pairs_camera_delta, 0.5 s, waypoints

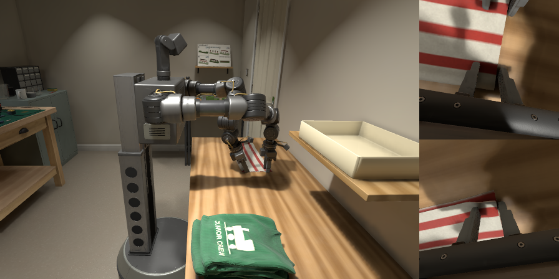R 301 153 1217, -2 92 39, 5 39 -92, 32. L 191 151 1205, 43 82 37, 5 39 -92, 32. Base. Camera 566, 2 -94 -34

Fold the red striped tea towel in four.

R: position x=+0 y=+2 z=+7 rotation rx=+1.9 ry=+0.0 rz=+0.3 grip=-15 | L: position x=+2 y=+1 z=+9 rotation rx=+1.9 ry=+0.1 rz=+0.0 grip=-16 | base forward=+0 left=+0 turn_left=+0.0
